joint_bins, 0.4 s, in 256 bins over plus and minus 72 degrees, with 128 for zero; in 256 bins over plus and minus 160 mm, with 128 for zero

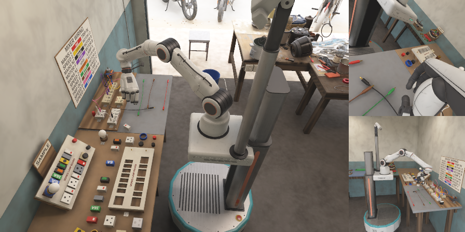R joints 35 56 66 -123 -110 57, 568 -271 99, 9 5 -99, -42 91 1, 8, tips 24 46 154, 25 88 157, 9 61 105, -14 57 94, -31 55 84. Torso joints 584. Base. Camera 186 869 1132, 7 -70 -71, -100 -9 0

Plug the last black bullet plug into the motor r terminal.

129 142 112 120 107 167 13 128 128 128 128 128 128 128 128 128 128 128 128 128 128 128 128 128 128 128
